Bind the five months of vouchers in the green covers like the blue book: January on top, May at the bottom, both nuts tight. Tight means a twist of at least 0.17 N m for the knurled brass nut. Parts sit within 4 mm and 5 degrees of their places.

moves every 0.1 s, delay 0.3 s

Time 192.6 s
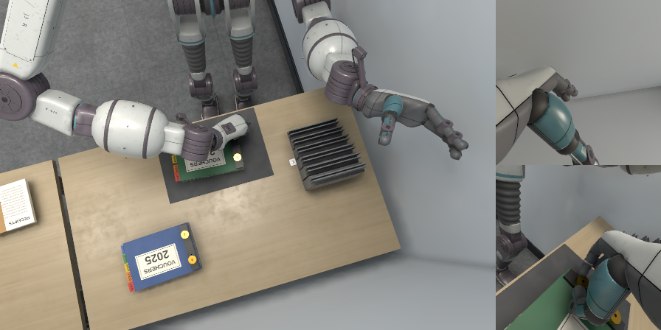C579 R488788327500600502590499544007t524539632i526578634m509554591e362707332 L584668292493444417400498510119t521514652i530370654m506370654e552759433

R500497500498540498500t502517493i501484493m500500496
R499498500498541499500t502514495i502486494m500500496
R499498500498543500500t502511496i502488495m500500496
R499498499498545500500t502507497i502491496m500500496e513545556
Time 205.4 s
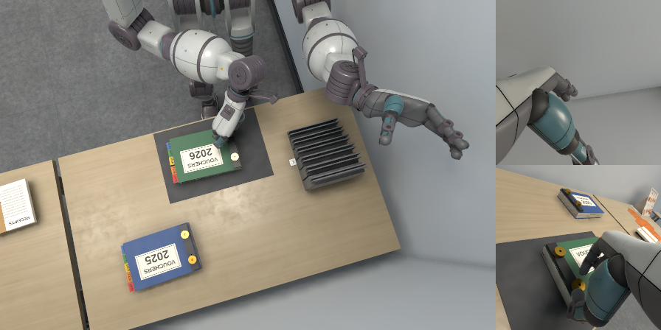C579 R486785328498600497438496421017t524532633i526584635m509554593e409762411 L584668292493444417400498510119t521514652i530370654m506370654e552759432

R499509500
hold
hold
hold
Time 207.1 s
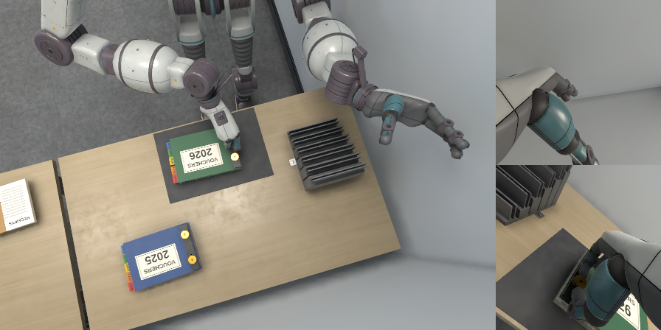C579 R485789328499600497558498419013t524534633i526582635m508554593e359740383 L584668292493444417400498510119t521514652i530370654m506370654e552759432

R501499499503457498500
R501499499503458498500
R500499499502459499500
R500499498502459499500
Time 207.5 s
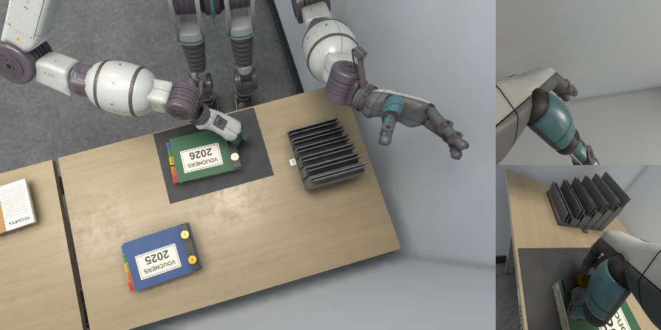C579 R485789327500600498593499464013t524534633i526582635m508554593e350725365 L584668292493444417400498509119t521514652i530370654m506370654e552759432

R501499499502459499500e521479459
R502499499503457500500
R502500500502455500500
R503499499502453500500t500504500i500496500
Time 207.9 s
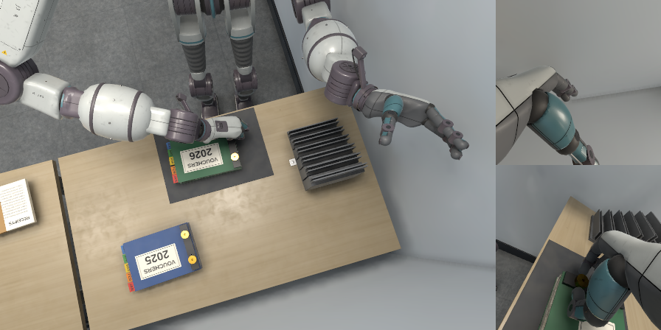C579 R485789327502600500596498527014t524534633i526582635m508554593e354708340 L584668292493444417400498509119t521514652i530370654m506370654e552759432

R502499501502453500500t500505500i500495500
R502499501501473501500
R501499501500504501500t500498500i500499500
R500499502500529501500t500506496i501492496m500500498
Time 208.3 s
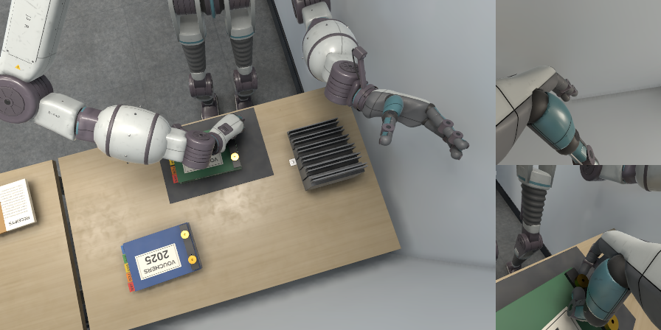C579 R486789327502600503567497575011t524536633i526581635m508554593e364706330 L584668292493444417400498509119t521514652i530370654m506370654e552759432

R499499501500542500500t501516492i503485492m500499496e464501525
R499499500500546500500t503522490i504481490
R500499500499544500500t503519492i503484492m500500496
R500498500499541499500i503483492m500500496
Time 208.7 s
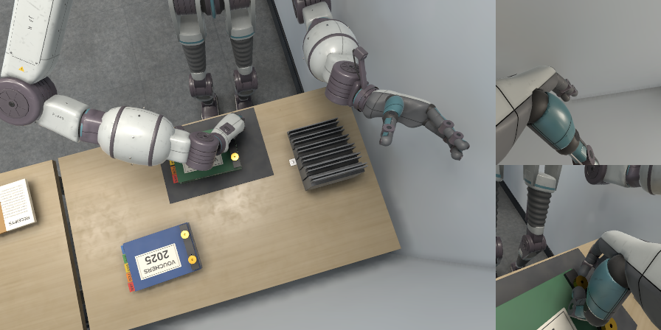C579 R486788327501600503574498567008t524537633i526577635m508554592e366707329 L585668292493444417400498510119t521514652i530370654m506370654e552759432

R500498500499540499500t503516493i502484493m500500496
R500499500499540499500t503515494i502486494m500500496
R500499500498540500500t503513495i501488495m500500496
R500499500498542500500t503511495i501490495m500500496
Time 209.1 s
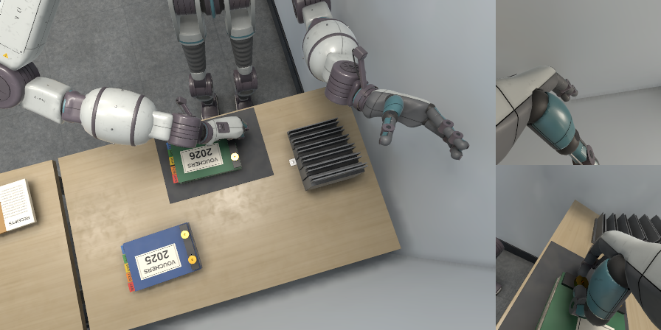C579 R486789327501600502599498512006t523539632i527577635m509554586e353708341 L585668292493444417401498510119t521514652i530370654m506370654e552759432

R500499500498544500500t502509496i501491496m500500496
R500499500498546500500t502508497i501493497m500501497
R499499500498550501500t502507497i501494497e531551559
R499499500498555501500t502506497m500502499
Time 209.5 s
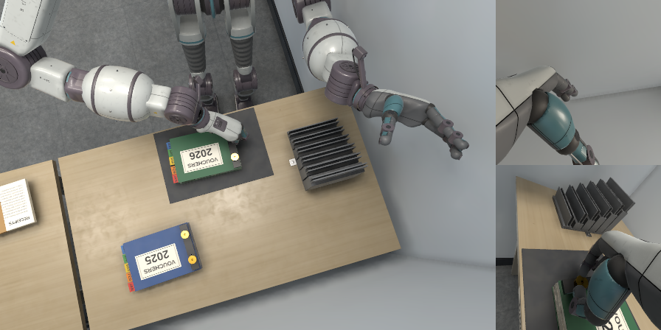C579 R485789327502600500586498449006t524538633i526577635m509554581e350725365 L584668292493444417401498510119t521514652i530370654m506370654e552759432

R499499500498557502500i501495498e559552558
R499499500498557502500
R499499500498557503500t502508497i501494497e578541546
R500500502499555503500
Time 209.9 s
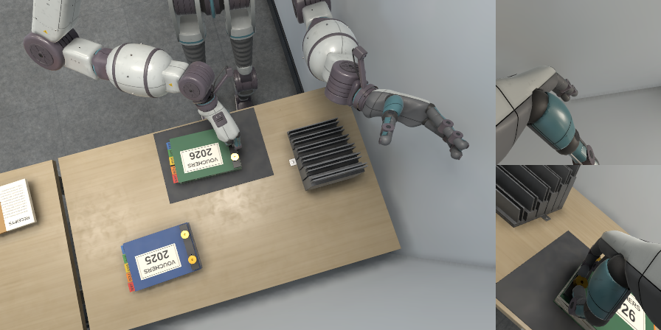C579 R485789328501600499529499404008t524538633i526577635m509556579e366746389 L584668292493444417400498510119t521514652i530370654m506370654e552759432

R500499501499548502500t501509497i501493498e581525542
R499499502499537502500t501506498i501496499e568516538
R498500502499522503500t500501500i500499500
R498500501499505502500t500499500i500500499
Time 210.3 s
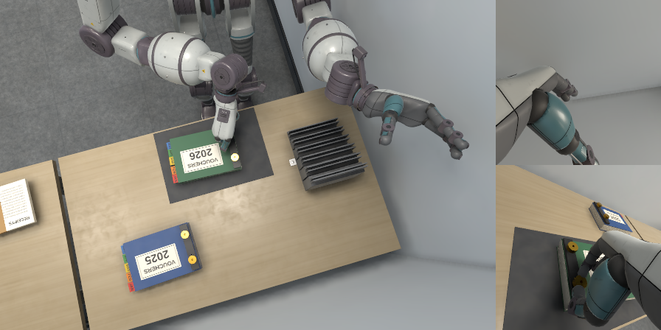C579 R485789328499600498463498407008t525538633i527576635m509556579e390757402 L585668292493444417400498510119t521514652i530370654m506370654e552759433

R498500500500486501500i500501500
R498500499500470500500t500499499i500501499
R499500499500456500500t500499500e432484474
R500500499500447500500t500497500i500503500
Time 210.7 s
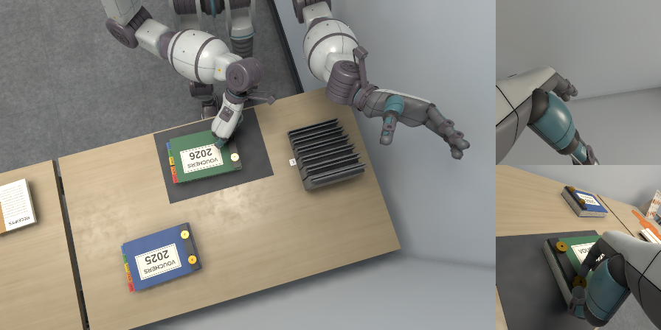C579 R485789328497600498443496418010t525536633i526577635m509556579e407761412 L585668292493444417400498510119t521514652i530370654m506370654e552759432

R500499498501444499500i500503500e417465454
R500499499502443498500
R500499499502443498500t499500500m500499504
R500500500502445498500t499501500i499501500m500500507e442447438
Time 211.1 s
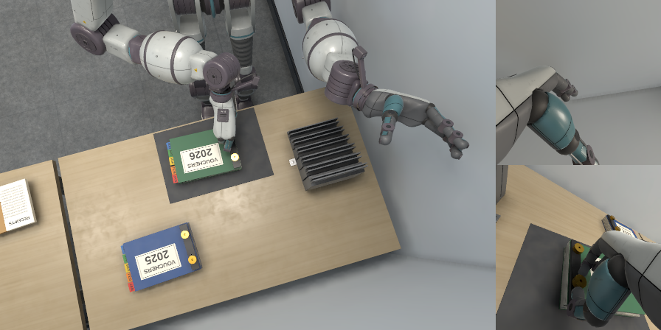C579 R484789328497600496512497401014t525534633i526580635m509556579e376752398 L584668292493444417400498510119t521514652i530370654m506370654e552759432

R500499500502450498500m500500507
R500499499503454498500m500500507
R501499499503456498500m500499506
R501499499503457498500m500499505
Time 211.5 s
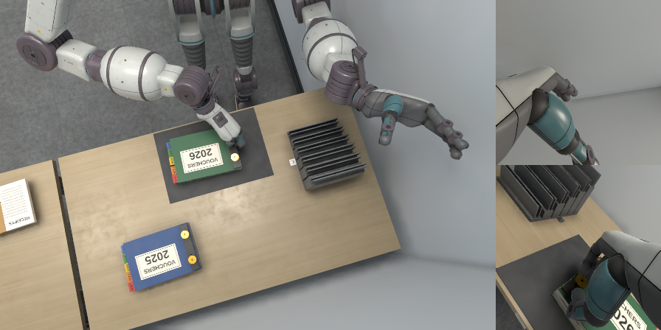C579 R485789327499600497572499430015t524534633i526582635m509555584e357738381 L584668292493444417400498510119t521514652i530370654m506370654e552759432

R500499499503458498500m500499504
R501499499503459499500m500500502
R501499499502459499500
R502499499502457499500
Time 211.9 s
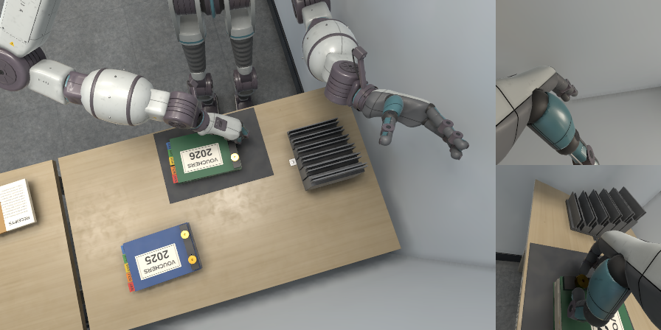C579 R485789327501600499599499485014t524534633i526582635m509554591e349720357 L584668292493444417400498509119t521514652i530370654m506370654e552759432

R502499499502454500500
R502499500502452500500
R502499501502451500500
R502499501502452500500
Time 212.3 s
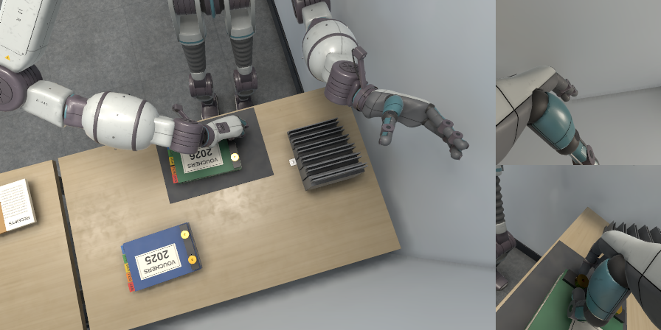C579 R485789327502600501591498542014t524534633i526582635m509554592e355708339 L584668292493444417400498509119t521514652i530370654m506370654e552759432

R502499501502467501500
R501499500501485501500
hold
hold
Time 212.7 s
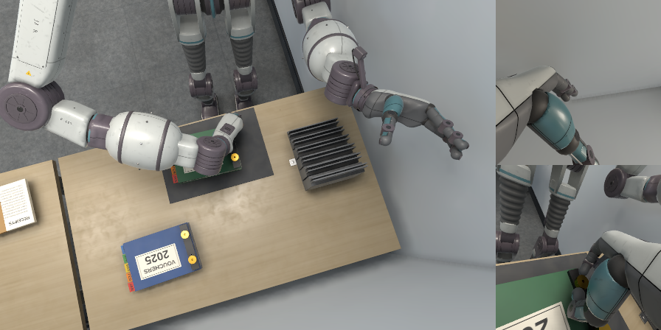C579 R486788327501600504542496590014t524534633i526582635m509554592e375707324 L585668292493444417400498509119t521514652i530370654m506370654e552759432

R500500501
hold
hold
R501500501
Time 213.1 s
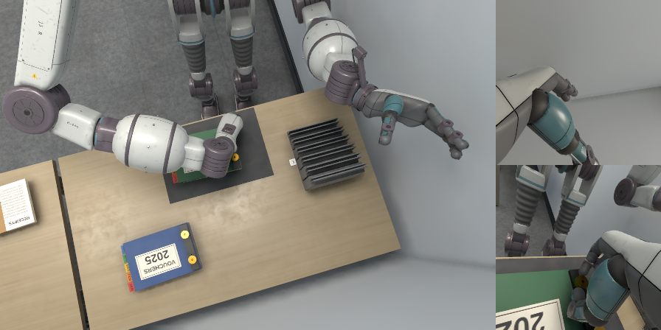C579 R486788327500600504539496592014t524534633i526582635m509554592e376706323 L584668292493444417400498510119t521514652i530370654m506370654e552759432

hold
hold
hold
R501500500
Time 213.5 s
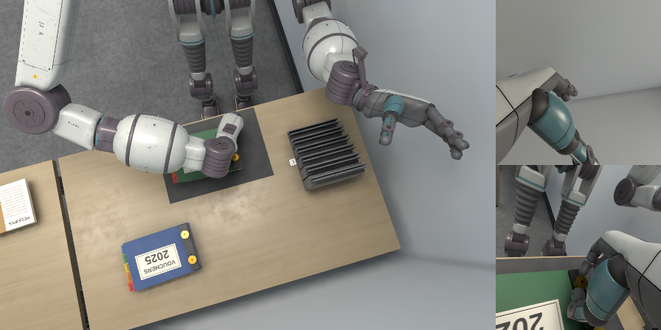C579 R486788328500600504540496592014t524534633i526582635m509554592e376706323 L585668292493444417400498510119t521514652i530370654m506370654e552759432

R502500500t500502500i500499500
Rt500505500i500495500
hold
R500500500500501500500t500499500i501495500
Ri500501500
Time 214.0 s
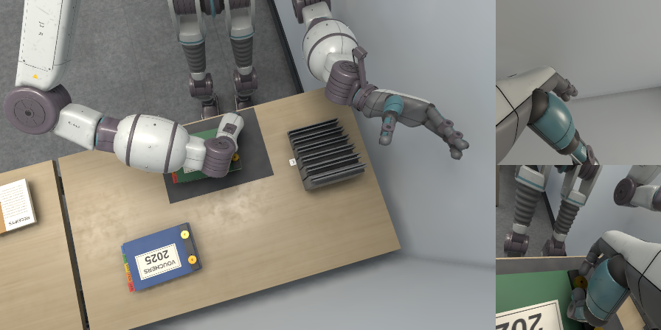C579 R487788328500600504540496592014t524534633i526582635m509554592e377707323 L584668292493444417400498510119t521514652i530370654m506370654e552759432

Rt501507497i501493497m500500498
Rt502517493i503486493m500499496
Rt503523489i504480489
R500499500500501500500t502521490m500500496
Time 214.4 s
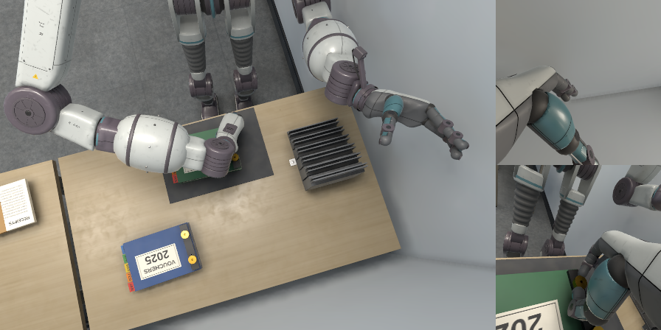C579 R487788328500600504540496591011t524535633i526578635m509554592e376707323 L584668292493444417400498510119t521514652i530370654m506370654e552759432

R499499500499506499500t502522490i503480489m500500496
R499499500499513499500m500500496
R498499500499521499500t503521491i502480490m500500496
R498500500499528500500t504519491i499482491m500500496
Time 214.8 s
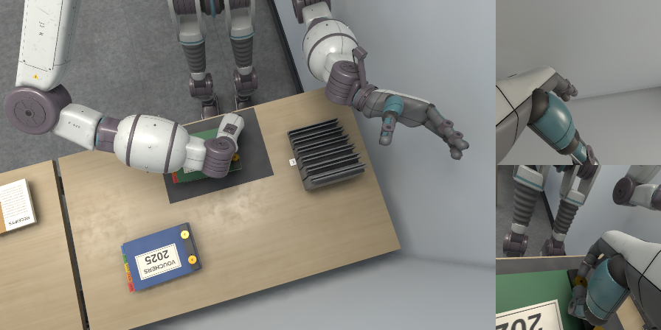C579 R487788327500600504541496591006t524538632i527576634m509554588e376707323 L585668292493444417400498510119t521514652i530370654m506370654e552759432

R497500500499537500500t505518491i497484491m500500496
R497500500500545500500t506516492i498485492m500500497e460500529
R498500499499545499500t504515493i503486493m500501497
R499500499499542499500t503514494i503487493
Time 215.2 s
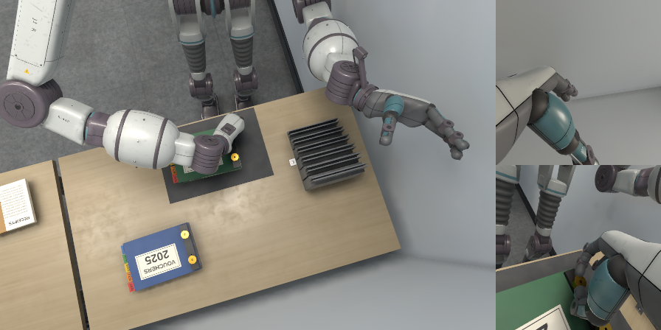C579 R487788327502600503568497573006t522538633i529575635m509554582e364708331 L585668292493444417400498510119t521514652i530370654m506370654e552759432

R499500500499539499500t502513494i502488494m500502499
R499500500499535499500
R499499499499529499500
R499499499499523499500
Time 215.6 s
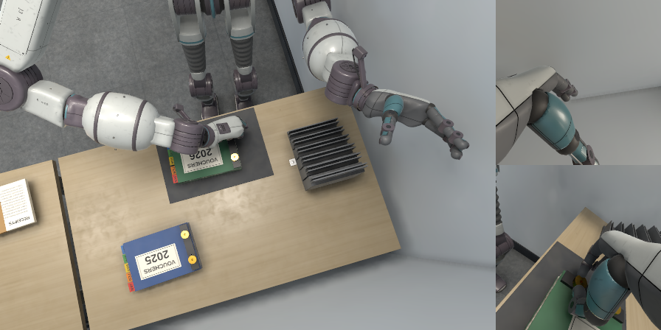C579 R486788327503600501598497520007t524538633i527576635m509555579e352710344 L584668292493444417400498510119t521514652i530370654m506370654e552759433

R499499499499522500500
R499499500499525500500
R499499500499528500500
R499499500499530500500
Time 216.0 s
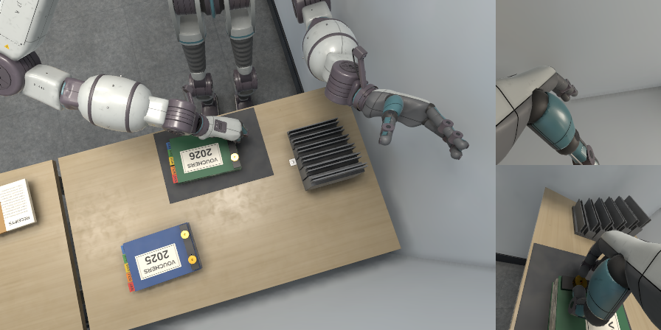C579 R486789326504600500598496481007t524538633i527576635m509556579e349718356 L584668292493444417400498510119t521514652i530370654m506370654e552759432

R499499500499530500500
R499499500499530500500e516530537
R500499500499530501500
R500499500500530501500
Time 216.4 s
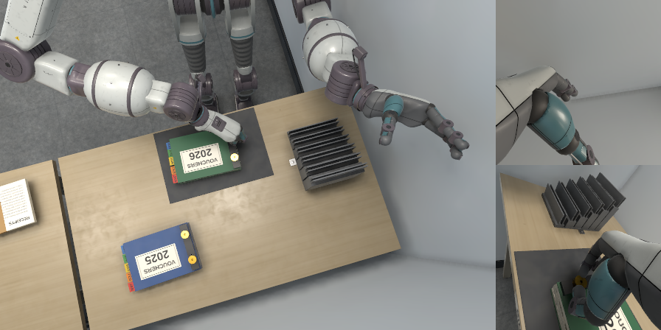C579 R485789327503600499583497445007t524538633i527576635m509556579e351730372 L584668292493444417400498510119t521514652i530370654m506370654e552759432

R499499500500530501500
R499499501499530501500
R499499501499530501500e535526531
R500499501500530501500
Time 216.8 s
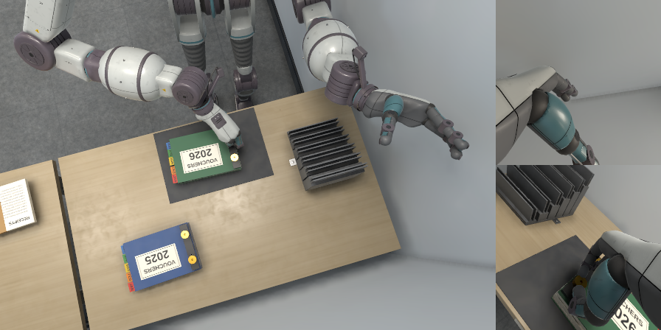C579 R485789327503600498554497416007t524538633i527576635m509556579e360742386 L585668292493444417400498510119t521514652i530370654m506370654e552759432

R500500501500530501500
R500500501500530501500e544522525
R500500501500530501500
R500500501500530501500
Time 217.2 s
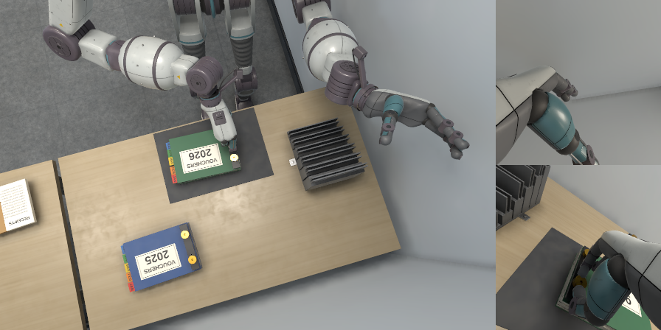C579 R484789327502600497520497402007t524538633i527576635m509556579e370749396 L584668292493444418400498510119t521514652i530370654m506370654e552759432

R500500501500530501500t503512495e548515518
R500500502500530501500
R500500502501527501500
R500500502501523501500
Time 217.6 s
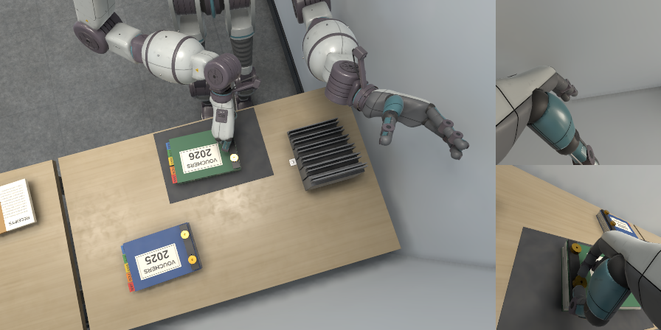C579 R484789328500600496473497404007t524538633i527576635m509556579e392759408 L585668292493444417400498510119t521514652i530370654m506370654e552759432

R500500502501516501500e525503505
hold
R500500501500502501500
hold
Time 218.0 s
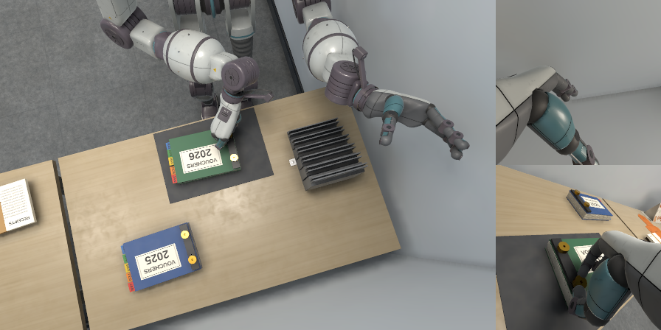C579 R484789328499600497443497418007t524538633i527576635m509556579e405761412 L585668292493444417400498510119t521514652i530370654m506370654e552760432

hold
Rt502507497i501494497
Rt500499500i500499500
Ri500501500
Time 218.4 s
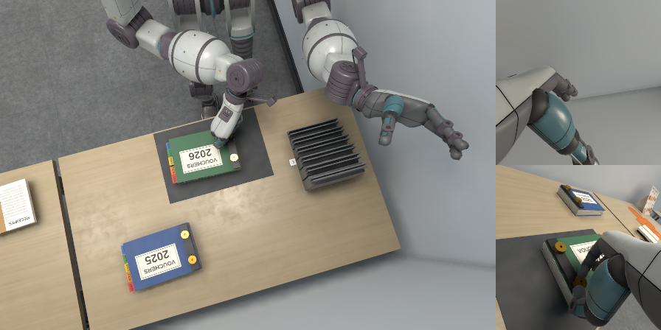C579 R484789328498600497438496422007t524538633i527576635m509556579e408761412 L584668292493444417400498510119t521514652i530370654m506370654e552759432

Rt500499500
Rt500499500i500501500
hold
Rt500495500i499505500m500500501
Ri499506499m500499506
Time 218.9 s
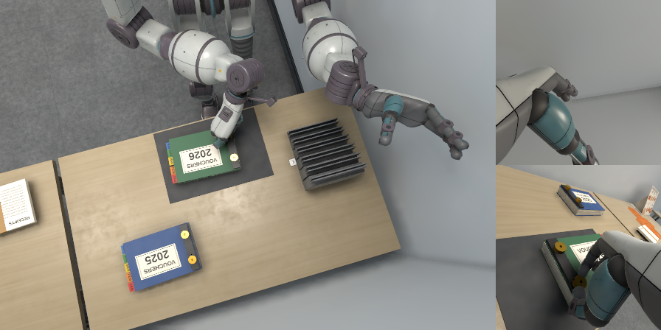C579 R484789328498600497438496422011t524536633i527578635m509556579e408761412 L584668292493444417400498510119t521514652i530370654m506370654e552759432

Rt501498500m500498509
Ri500502500m500498509
Rm500500507
Rm500500505
Ri500499500
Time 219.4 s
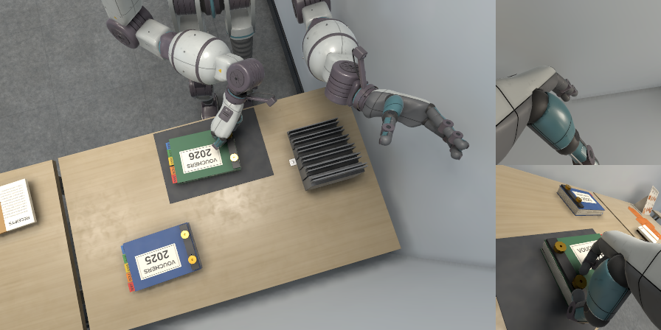C579 R484789328498600497438496422016t524532633i526584635m509554586e408761412 L584668292493444417400498510119t521514652i530370654m506370654e552759432

Rm500500502
hold
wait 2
R499500499
hold
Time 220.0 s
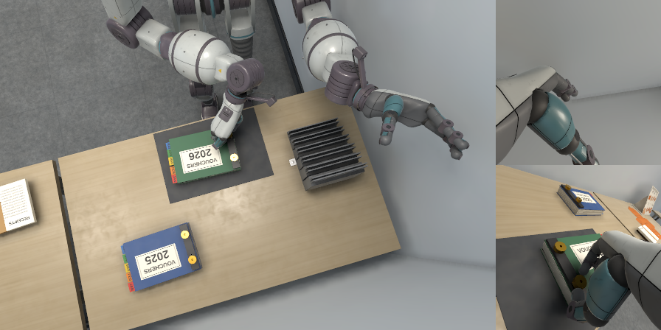C579 R484789328498600497438496422015t524533633i526583635m509554593e408761412 L584668292493444417400498510119t521514652i530370654m506370654e552759432

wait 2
R499500500500497500500t500501500
R499500500500493500500
R499500499500483500500
R500499498500473500500
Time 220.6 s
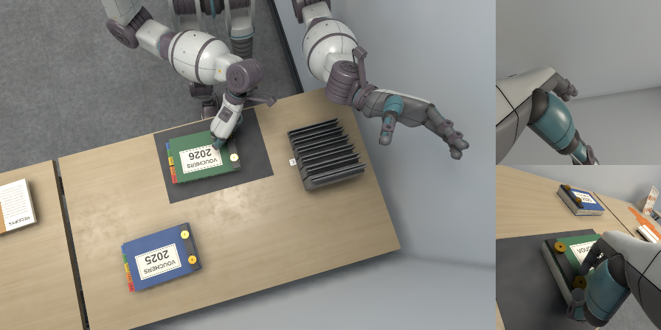C579 R484789328498600497438496422015t524533633i526583635m509554593e408761412 L584668292493444417400498510119t521514652i530370654m506370654e552759432

R499500498500462500500e440486476
R499500498500454500500
R499500498501449499500e423469460
R500498498501448499500
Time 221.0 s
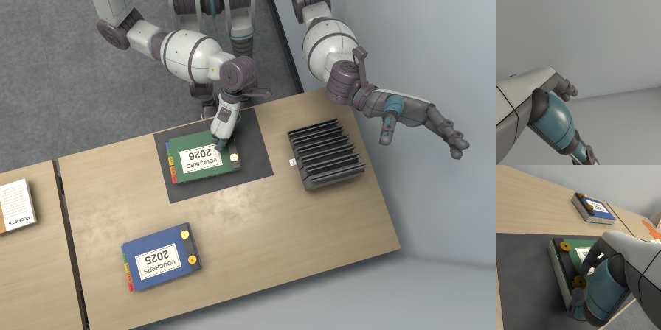C579 R484789328497600497463496407015t524534633i526583635m509554593e392758407 L585668292493444417400498510119t521514652i530370654m506370654e552759432

R500499499501448498500e433455449
R501500500501448498500
R500499499502450498500
R500499498502453498500
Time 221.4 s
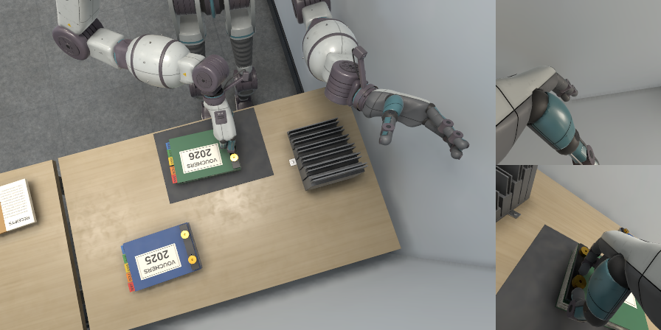C579 R484789327498600496524497403015t524534633i526583635m509554593e370749394 L584667292493444418400498510119t521514652i530370654m506370654e552759432

R501499498502456498500
R501500499502457499500
R501499499502458499500
R501499498502459499500
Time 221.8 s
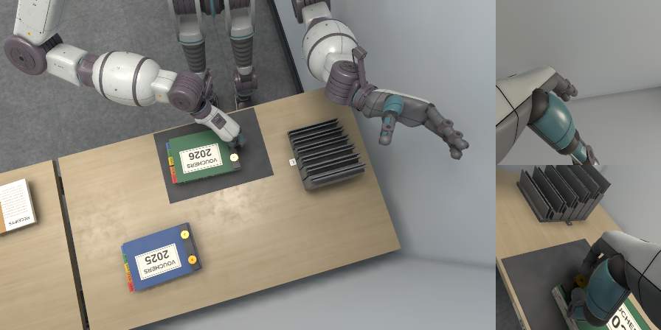C579 R484789327500600497581498441015t524534633i526583635m509554593e351730372 L584668292493444417400498510119t521514652i530370654m506370654e552759432

R501499498502460499500
R501499499502463500500
R502499499502466500500
R502499500502475500500
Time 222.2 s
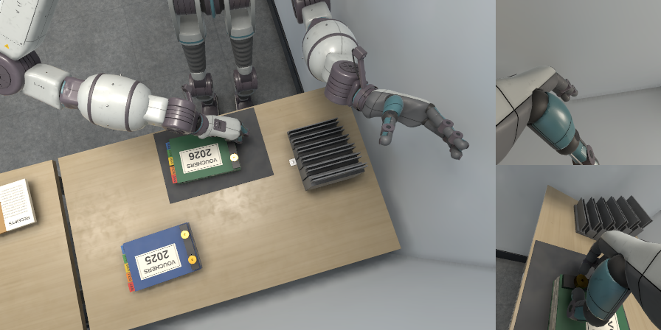C579 R485789326502600498600498504015t524534633i526583635m509554593e351710345 L584668292493444417400498509119t521514652i530370654m506370654e552759432

R502499500502488500500
hold
hold
hold
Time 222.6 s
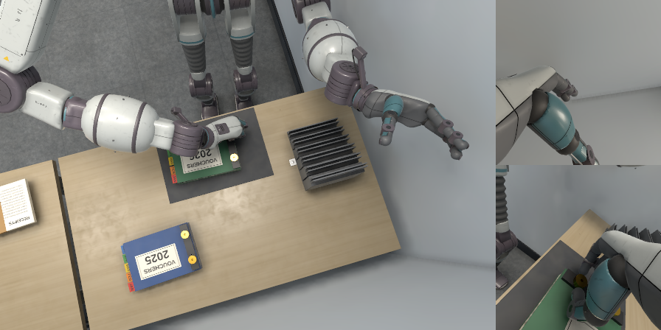C579 R485788326503600501591497541015t524534633i526583635m509554593e356706336 L585668292493444417400498510119t521514652i530370654m506370654e552759432

hold
R502500500t500501500i500499500
Rt500504500i500495500
hold
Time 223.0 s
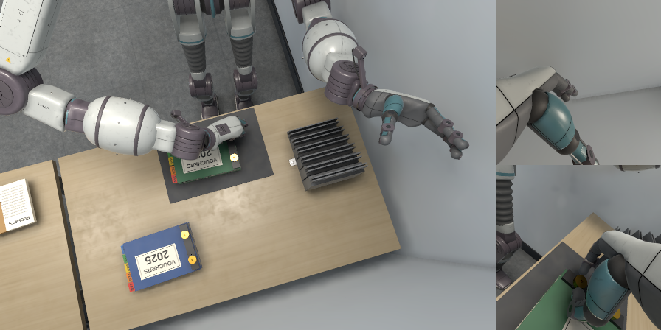C579 R485788326503600502590497544015t524534633i526583635m509554593e357706335 L584668292493444417400498510119t521514652i530370654m506370654e552759432

Rt500499500i501495500
Ri501495500
Rt500507497i501493497m500500498
Rt501516493i502486492m500499496
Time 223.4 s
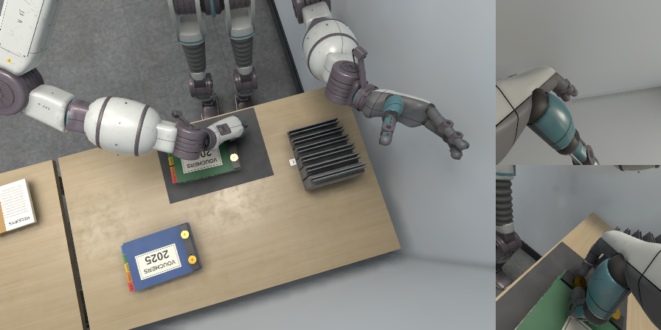C579 R486788326503600502590497544010t524536633i526579635m509554593e358706335 L584668292493444417400498510119t521514652i530370654m506370654e552759432

R499500500t502523490i504481488
R499500500500501500500m500500496
R499499500500507500500t503522490i504480489m500500496
R499499501500513500500i500479489m500500496
